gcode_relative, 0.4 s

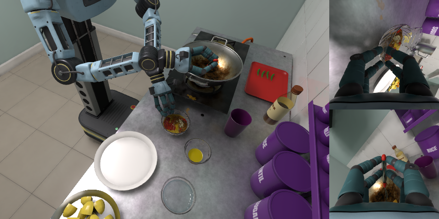R 673 -119 284, 90 44 0, 33 -68 -65, 4, tips 18 -10 130, 19 10 130, -19 11 130, -19 -10 131. L 568 -223 49, 57 -45 -69, 62 -31 72, 1, tips 19 7 131, 19 -10 131, -19 -7 130, -19 10 131. Camera 725 -671 668, -22 58 -79, 90 43 6

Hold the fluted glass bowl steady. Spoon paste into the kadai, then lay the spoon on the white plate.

T1 G91 G1 X0.0 Y0.0 Z0.0 A0.0 B0.0 C0.0 S0.0
T2 G91 G1 X0.0 Y0.0 Z0.0 A0.0 B0.0 C0.0 S0.0
